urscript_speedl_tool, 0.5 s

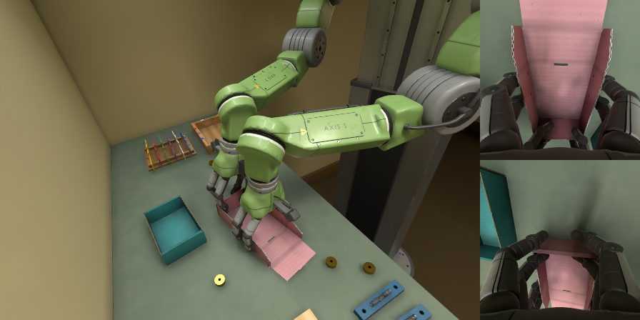R -85 453 453, -19 98 -9, 77 21 61, 33, tips 18 -25 147, 18 24 147, -18 26 146, -18 -26 147. L -5 468 364, -7 99 8, -78 0 -62, 98, tips 18 58 148, 18 -56 149, -18 -56 148, -18 57 148. Base. Camera 491, -7 59 80, 99 13 0

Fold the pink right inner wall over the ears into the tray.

speedl(in_tool([0.020, -0.003, -0.016, 0.33, 0.03, 0.29]), a=5) # right
rq_move(183) # right
set_thumb([0.000, 0.000, 0.000]) # right
set_index([0.000, 0.000, 0.000]) # right
set_middle([0.000, -0.002, 0.002]) # right
set_ring([0.000, 0.008, 0.000]) # right
speedl(in_tool([0.000, 0.000, 0.000, 0.00, 0.00, 0.00]), a=5) # left
rq_move(87) # left
set_thumb([0.000, 0.000, 0.000]) # left
set_index([0.000, 0.000, 0.000]) # left
set_middle([0.000, 0.000, 0.000]) # left
set_ring([0.000, 0.000, 0.000]) # left
set_base([0.000, 0.000, 0.000])
